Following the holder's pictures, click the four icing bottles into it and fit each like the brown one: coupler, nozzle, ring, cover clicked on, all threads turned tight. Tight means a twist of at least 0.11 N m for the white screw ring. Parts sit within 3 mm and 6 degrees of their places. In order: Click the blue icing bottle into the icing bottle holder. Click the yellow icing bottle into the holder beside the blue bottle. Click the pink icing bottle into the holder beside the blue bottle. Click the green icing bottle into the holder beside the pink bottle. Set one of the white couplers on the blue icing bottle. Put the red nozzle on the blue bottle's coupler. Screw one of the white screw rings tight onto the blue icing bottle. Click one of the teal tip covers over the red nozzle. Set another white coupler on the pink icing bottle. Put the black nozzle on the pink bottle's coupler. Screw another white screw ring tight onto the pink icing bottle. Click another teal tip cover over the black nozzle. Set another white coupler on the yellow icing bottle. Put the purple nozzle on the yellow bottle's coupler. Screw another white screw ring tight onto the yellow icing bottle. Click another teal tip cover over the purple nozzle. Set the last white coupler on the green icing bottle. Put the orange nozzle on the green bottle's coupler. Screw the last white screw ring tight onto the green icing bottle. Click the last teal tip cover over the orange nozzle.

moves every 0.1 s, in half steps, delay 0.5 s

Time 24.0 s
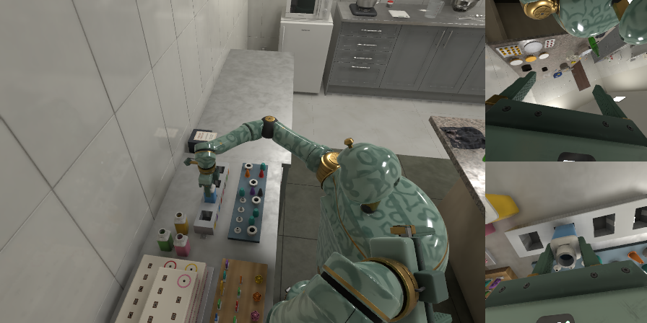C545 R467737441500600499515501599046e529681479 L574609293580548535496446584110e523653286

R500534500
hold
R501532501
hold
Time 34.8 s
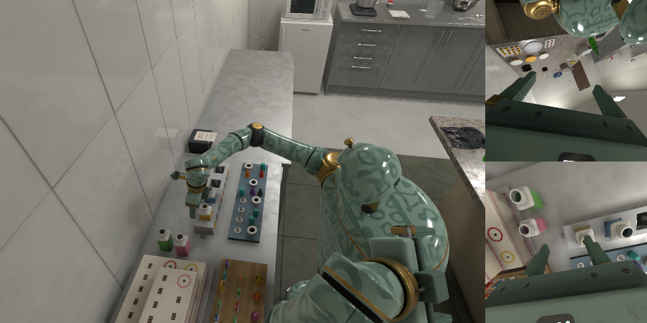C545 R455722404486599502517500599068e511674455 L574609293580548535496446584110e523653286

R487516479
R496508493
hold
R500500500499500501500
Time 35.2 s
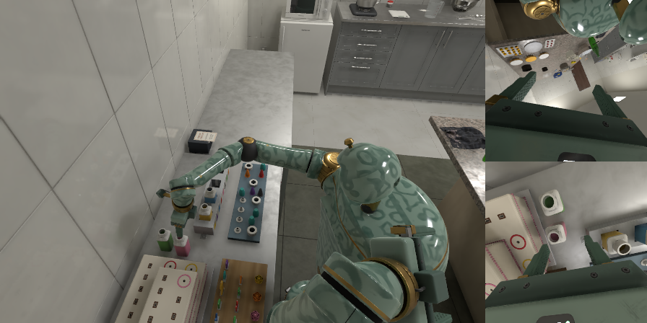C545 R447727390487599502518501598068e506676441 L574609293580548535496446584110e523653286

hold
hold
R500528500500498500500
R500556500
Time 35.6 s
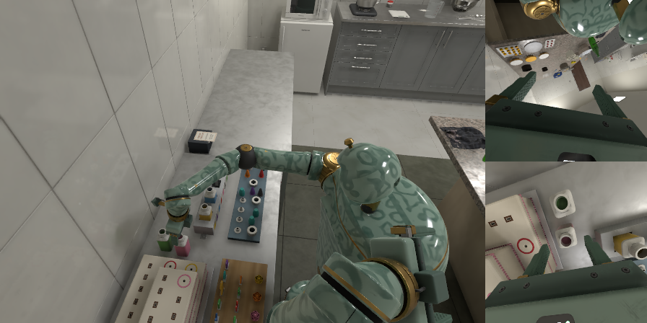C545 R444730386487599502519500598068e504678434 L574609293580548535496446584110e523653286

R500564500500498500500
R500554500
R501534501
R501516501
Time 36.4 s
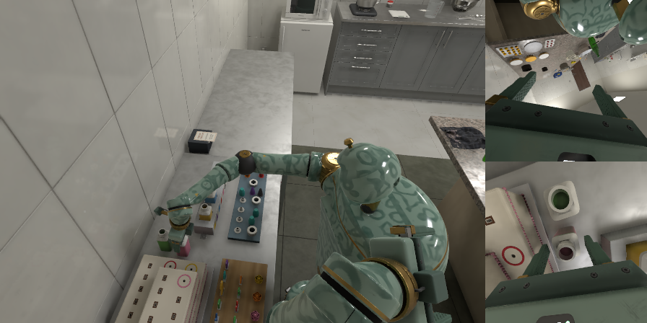C545 R444744386486599502518501598068e504686434 L574609293580548535496446584110e523653286

hold
hold
R500496500
R501478501
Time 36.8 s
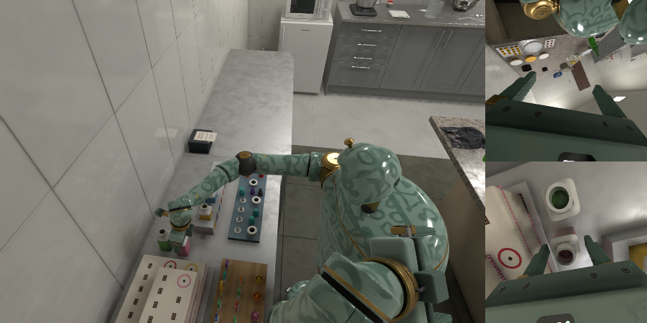C545 R444745386486599502518501598050e504687433 L574609293580548535496446584110e523653286

R503456509
R504436535
R507428567
R509430586500498500500
R511438593
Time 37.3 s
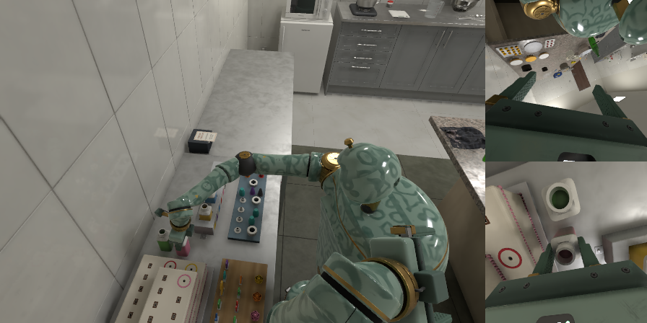C545 R444743386487599502518501598044e504686434 L574609293581548535496446584110e523653286

R511444596
R513448599
R516454602500498500500
R520460603
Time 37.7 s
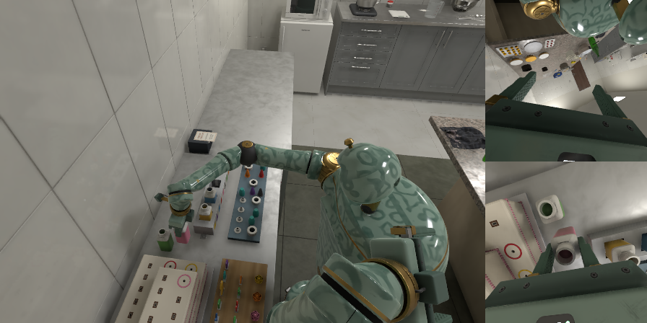C545 R445729398486599502517501598044e507678444 L574609293580548535496446584110e523653286

R523466603
R526472603
R532482603
R537494604
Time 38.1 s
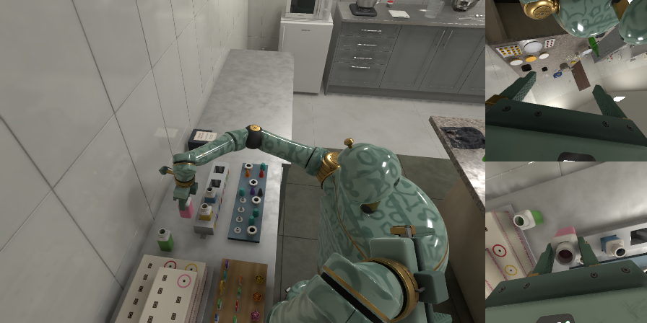C545 R447719419486599501516501599044e514672459 L574609293580548535496446584110e523653286

R546510598500498500500
R553528585
R559550566
R558562544
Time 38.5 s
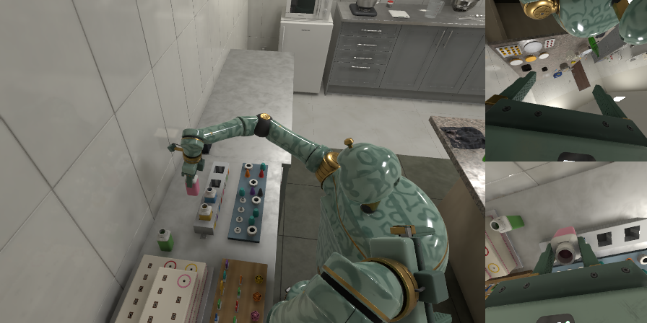C545 R452714439485599501516501599044e521670470 L574609293580548535496446584110e523653286

R546554524
R531536509
R516518502
hold
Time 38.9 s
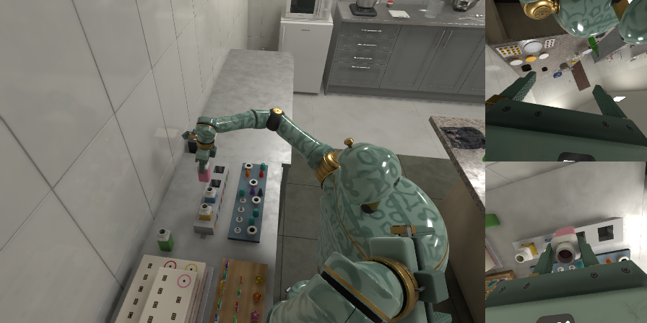C545 R464720460485599501515501599044e538675486 L574609293580548535496446584110e523653286

hold
hold
R499502499500498500500
R499510499
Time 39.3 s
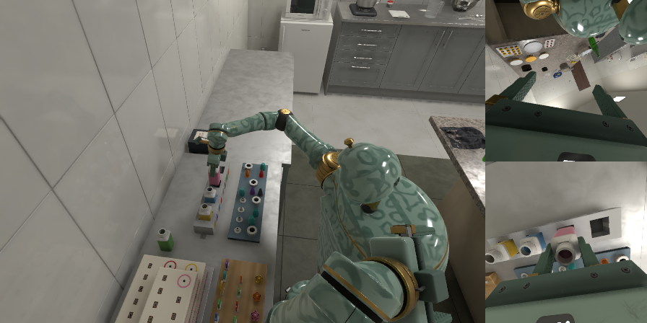C545 R471729463485599501515501599045e545679490 L574609293580548535496446584110e523653286

R499524499
R500536500
R501546499500500500504
R501546499
R500532500
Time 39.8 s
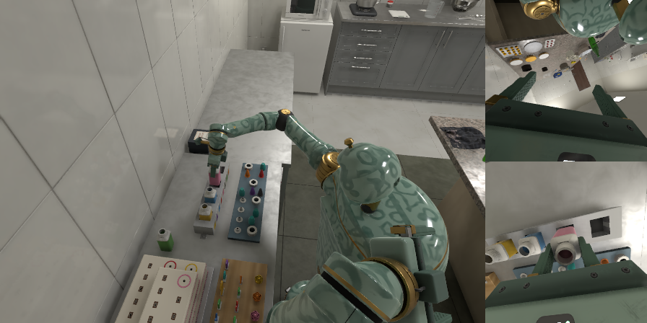C545 R470729463486599501515501599045e545679490 L574609293580548535496446584110e523653286

R501520501
R501524501
R500532500
R500534500
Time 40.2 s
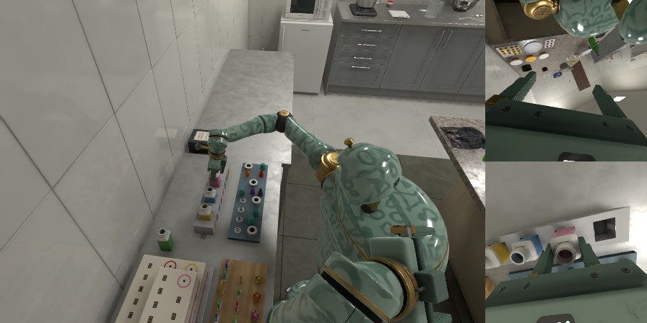C545 R470737463486599501514501599046e544681490 L574609293580548535496446584110e523653286

hold
hold
hold
R501522501
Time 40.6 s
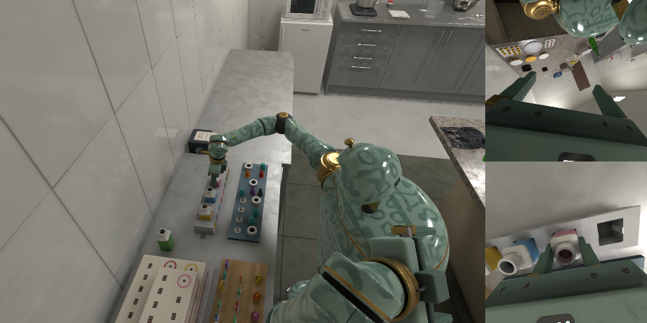C545 R470742463485599501514501599046e544683490 L575609293580548535496446584110e523653286

R501512501
R503502500
R503494500
R503490500
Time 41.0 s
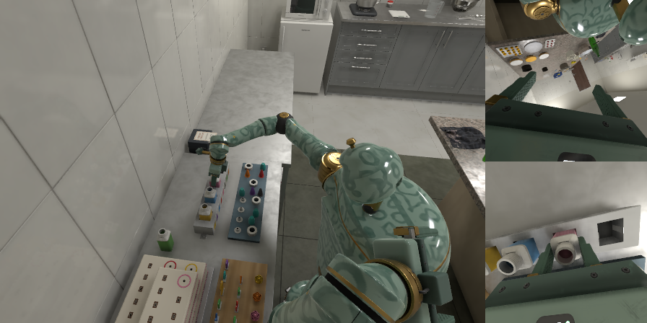C545 R470742463484599501514501599046e544683490 L575609293580548535496446584110e523654286

hold
hold
hold
hold
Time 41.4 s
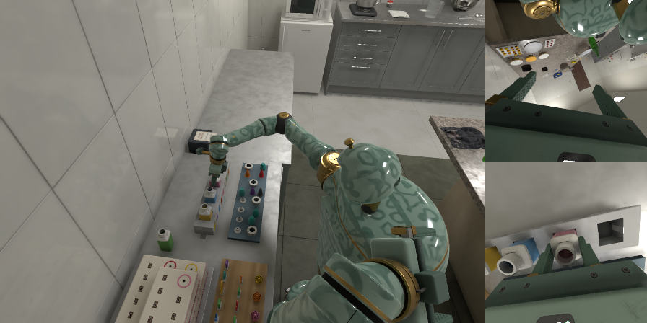C545 R470742463484599501514501599046e545683490 L574609293580548535496446584110e523653286

R501492501501500499514
hold
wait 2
R501490499
R501468499
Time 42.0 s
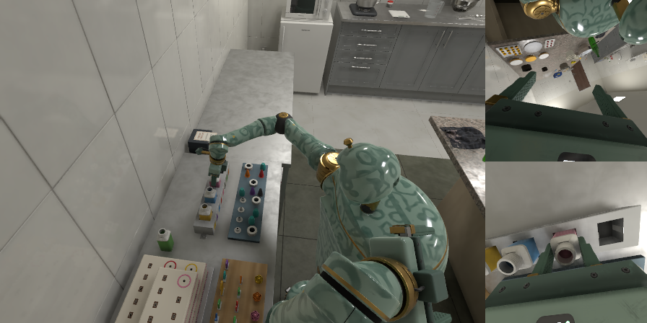C545 R470742463485599501514501599046e545683490 L574609293580548535496446584110e523653286

R501440499
R501412499499500501500
R489408480500500503508
R471424450500500506500
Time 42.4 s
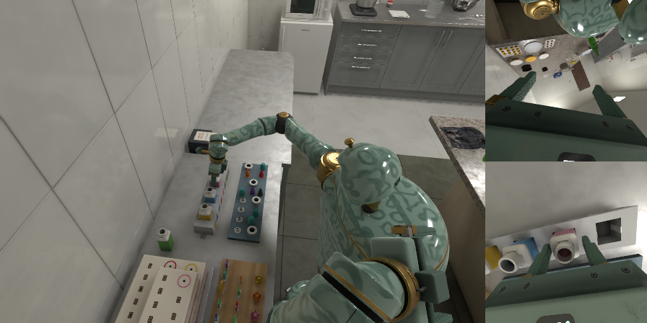C545 R470741464486599502514500599060e544682490 L574609293580548535496446584110e523653286

R454450425501500507500
R447476412503500509500e441482457
R444494406501500510500e437488450
R444502406501498510500e437494444
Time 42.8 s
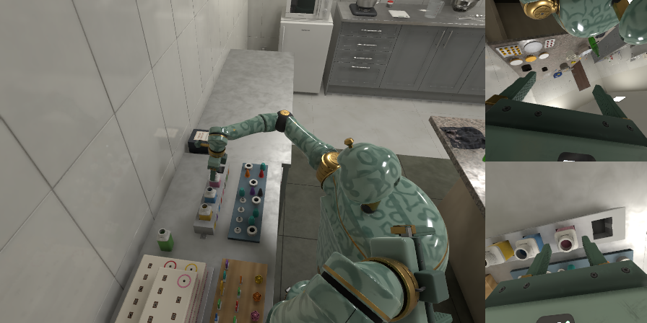C545 R470729463485599501514501599060e545679490 L574609293580548535496446584110e523653286

R444508406501498510500e438502440
R444512406500498511500e445502439
R444518406500500511500e444510432
R443518408501500510500e445512425
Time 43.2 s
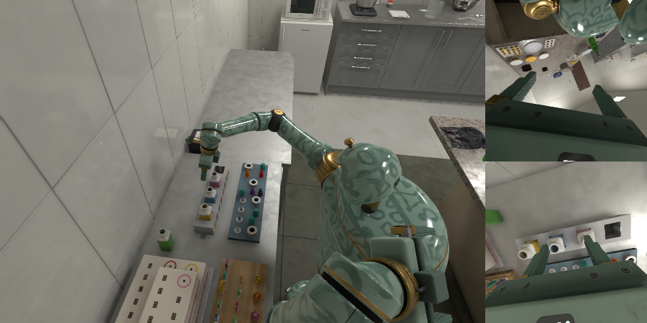C545 R460718446479598502514501599068e531674480 L574609293581548535496446584110e523653286

R443522408501498510500e451514422
R443524408501498513500
R447526409501498513500
R448528413500498511500
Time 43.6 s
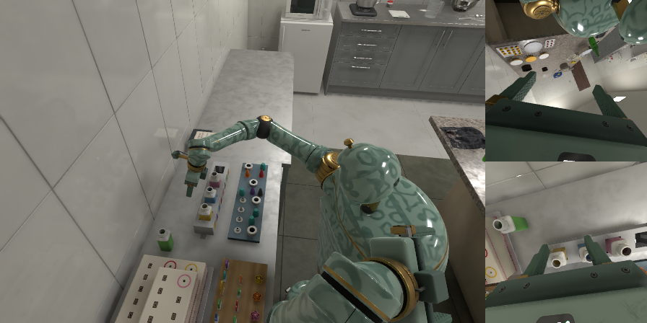C545 R448719426473596503513501599068e518674466 L574609293580548535496446584110e523653286

R455524426501500510500
R468520447501500510500
R480512472
R493506490
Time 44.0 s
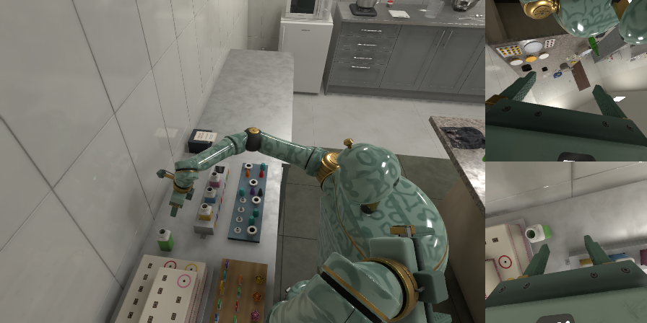C545 R435724406466594504513501599068e508677448 L574609293580548535496446584110e523653286

hold
hold
hold
hold
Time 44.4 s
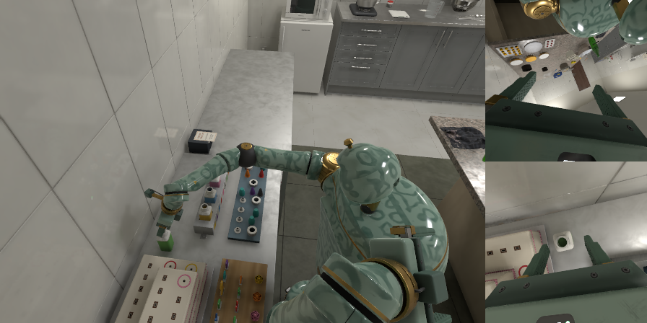C545 R427729392460592504512501599068e504680435 L574609293580548535496446584110e523653286

R500528500500498500500
R500556500
R500564500
R501552501
R501534501
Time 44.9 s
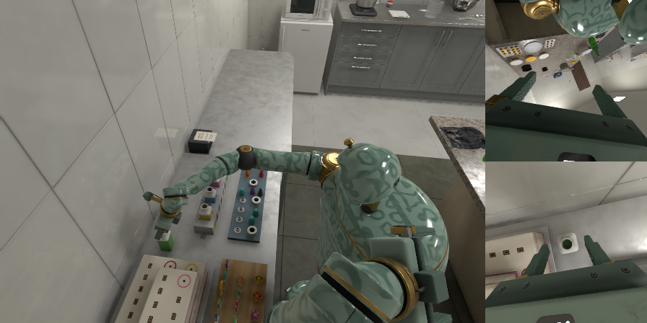C545 R426730392460591504512501599068e504681435 L574609293580548535496446584110e523653286

R501516501
R501504499
hold
hold
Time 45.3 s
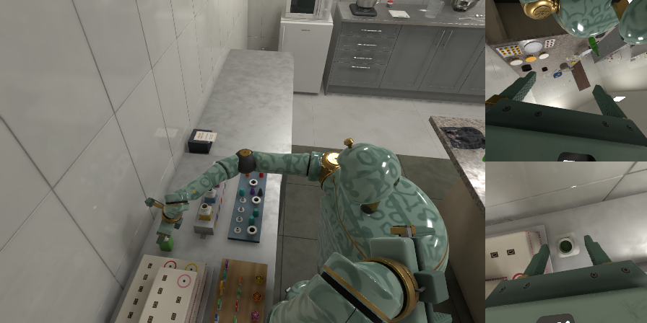C545 R426741392460592504512501599068e504687434 L574609293580548535496446584110e523653286

R501498501500498500471
hold
hold
hold
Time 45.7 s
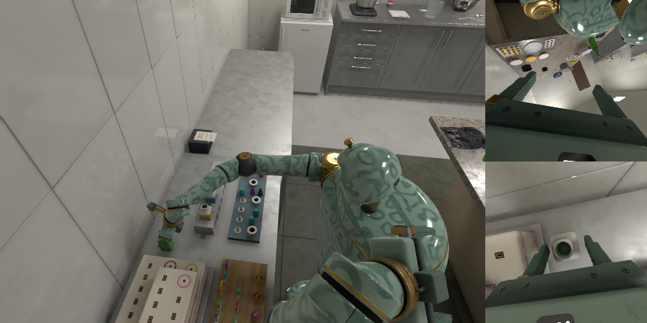C545 R426744392460591504512501599068e505689434 L574609293580548535496446584110e523653286

R500496500
R503484503500498500500
R504468510501492499500
R510456533501482496500
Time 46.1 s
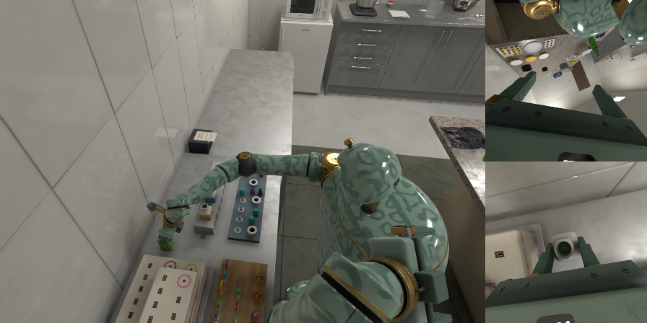C545 R426744392460591504511501599044e505689435 L574609293580548535496446584110e523653286

R515450552501476493500
R518450564501472493500
R521454569503472494500
R522458571503472494500
R522460571500470494500
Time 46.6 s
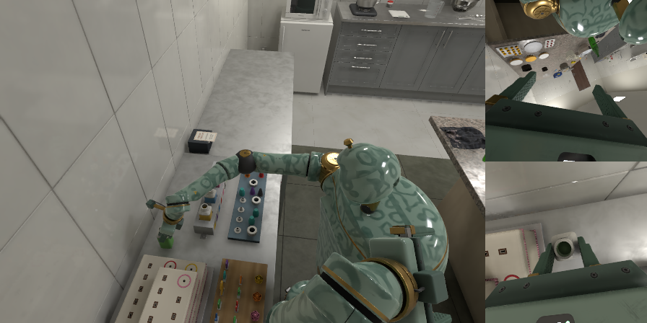C545 R427739395461592502504500600044e505686439 L574609293580548535496446584110e523653286

R522464571500470494500
R523466572501472496500
R525470574501472496500
R525470574500470497500
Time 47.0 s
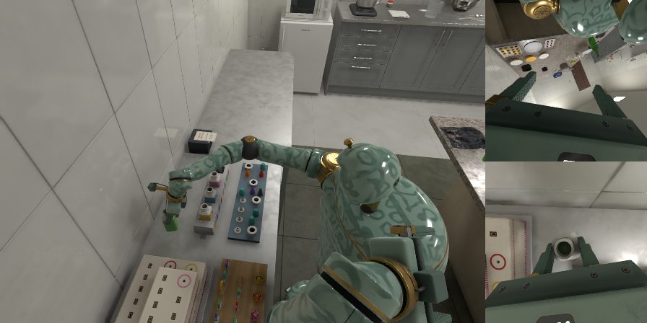C545 R431729409465594496483498599044e510680452 L574609293580548535496446584110e523653286

R526472572500470497500
R528472574500472497500
R529476575500472497500
R528478574499470499500
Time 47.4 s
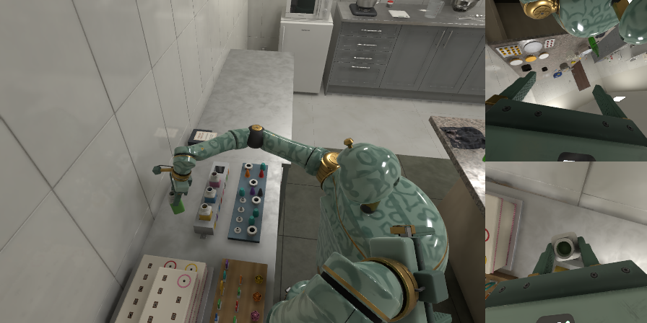C545 R436722425470595489462499592044e516677464 L574609293580548535496446584110e523653286

R531480574499470499500
R533482574499470499500
R533486574497470500500
R538490572497472500500
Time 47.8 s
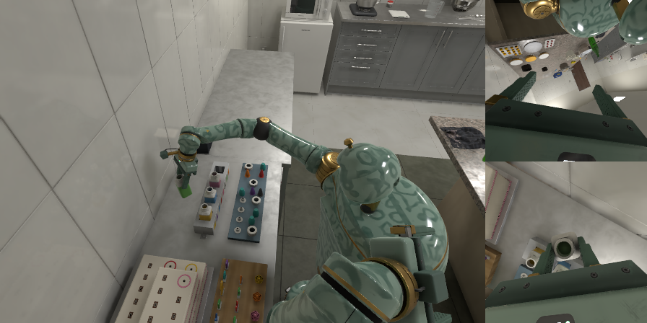C545 R442717441475595482442500582044e523675473 L574609293580548535496446584110e523653286

R540494572497472500500
R542498571497470500500
R543506570496470501500
R548514565497470503500
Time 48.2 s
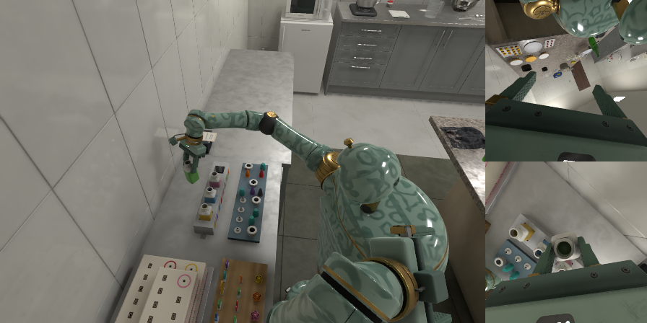C545 R448713457480595475425502567044e530674479 L574609293580548535496446584110e523653286

R550524557496472504500
R552532550494472503500
R553544537494470503500
R549550524494472503500
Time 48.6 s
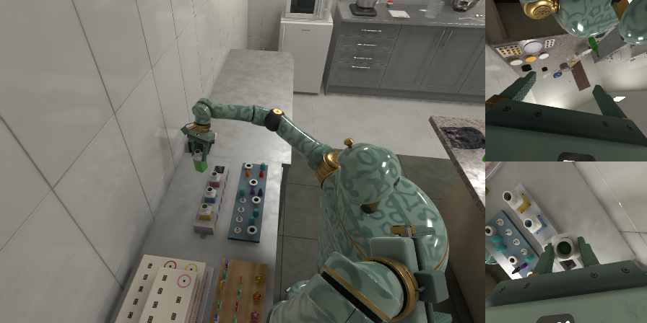C545 R457714472485594469413502549044e536674484 L574609293580548535496446584110e523653286

R538540513496476504500
R525526503496480504500
R514512500499488501500
hold
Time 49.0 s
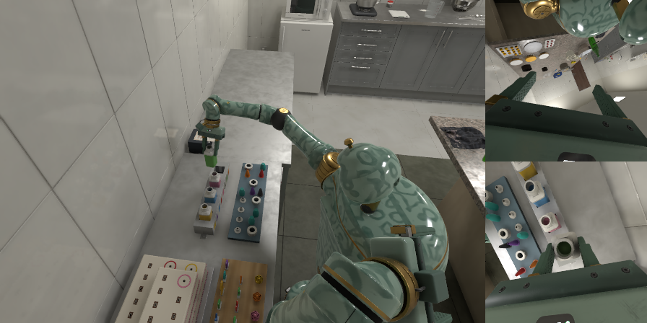C545 R468721483490592463404501529044e544677490 L574609293580548535496446584110e523653286

hold
hold
R499506499
R499516499
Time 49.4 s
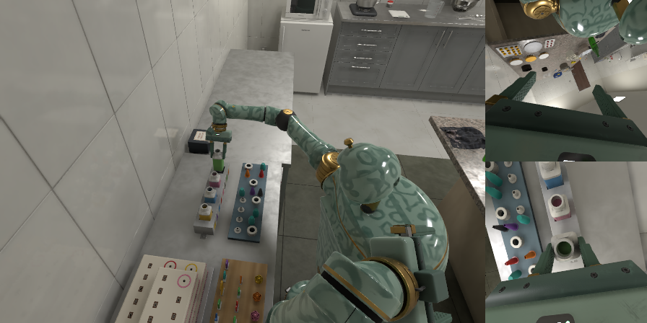C545 R474728485493591459401499515045e548680492 L574609293580548535496446584110e523653286

R500528500
R501538499
R501542499500500500504
R501540499
R500528500
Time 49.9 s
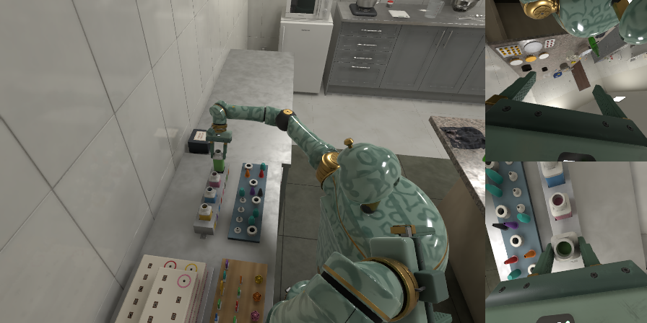C545 R474729485493591459401499515045e547680492 L574609293580548535496446584110e523653286

R500518500
R501522499
R503532497
R501534499
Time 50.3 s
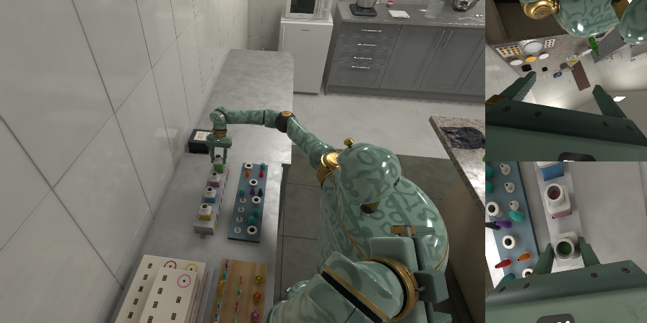C545 R473738485494591459401500515046e547683492 L574609293580548535496446584110e523653286

hold
hold
hold
R501522499
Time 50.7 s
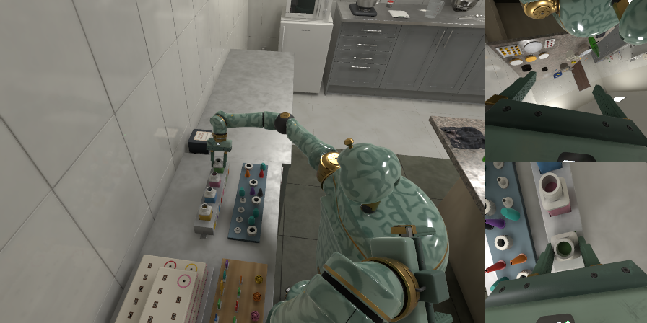C545 R473741485493591459401499515046e547684491 L575609293580548535496446584110e523653286

R501512501
R501502501
R503494500
R501492499
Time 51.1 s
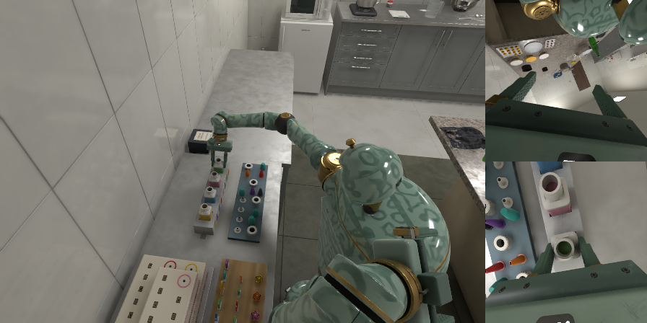C545 R473741485492591458401498515046e547684491 L575609293580548535496446584110e523654286

hold
hold
hold
hold
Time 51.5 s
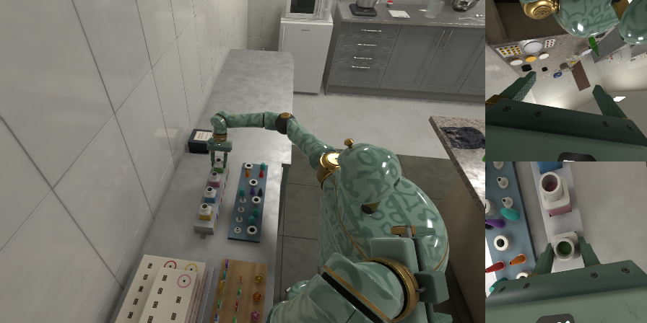C545 R473741485493591459401499515046e547684492 L574609293580548535496446584110e523653286

R501492499500500500514
hold
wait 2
R501492501
R501474501
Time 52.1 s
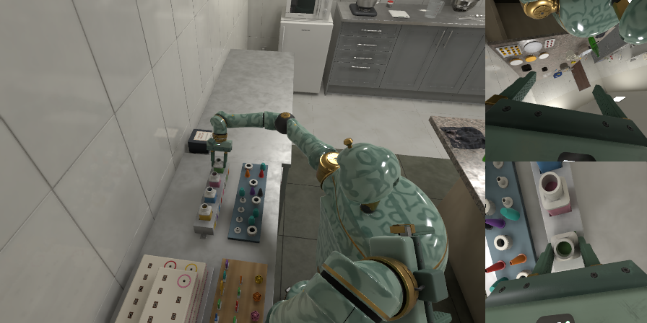C545 R473741485493591459401499515046e548684492 L574609294580548535496446584110e523653286

R503448500
R503422500
R513430485504498499469
R533464456511496497500
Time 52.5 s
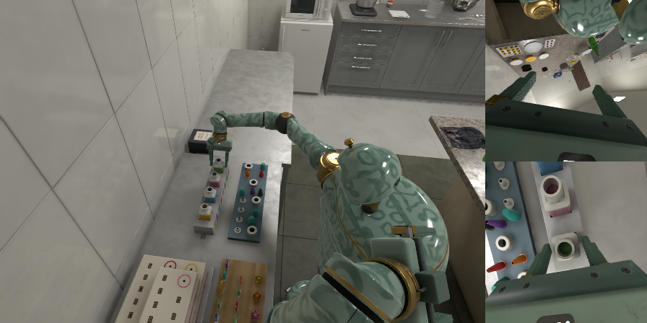C545 R473740484493591459401499515060e547684492 L574609293580548535496446584110e523653286

R547500437518494499500
R551518430520494500500
R553528428518494499500
R553534428518494499500
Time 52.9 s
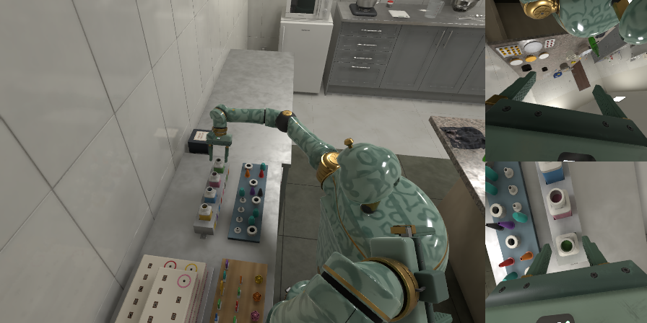C545 R474728484493591459401499515060e549680492 L574609293580548535496446584110e523653286

R551536430520494497500
R551536430518494496500
R551540433517494497500
R549542435517494497500
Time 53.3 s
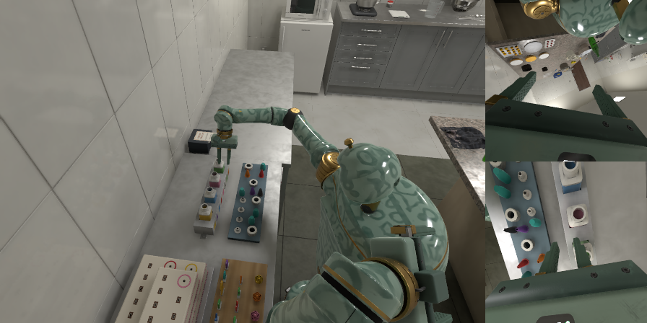C545 R484728471495596472401498511029e558681496 L574609293580548535496446584110e523653286

R540538449517494497500
R527530465516494499500e476498493
R516518482510496499500e483496494
R507506493e490496496
